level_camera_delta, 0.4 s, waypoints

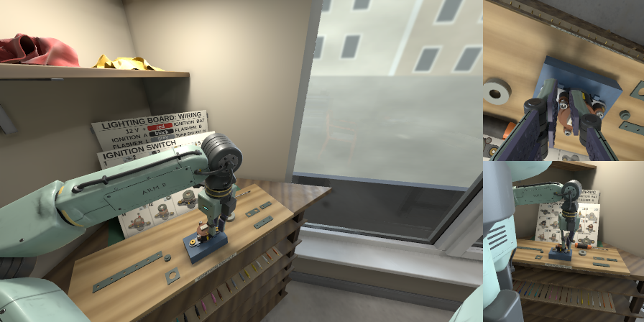R -75 383 322, -14 99 10, -57 1 -82, 13. Base. Camera 485, 0 47 88, 100 0 0

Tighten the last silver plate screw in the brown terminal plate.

R502500508499416500500 B500500500
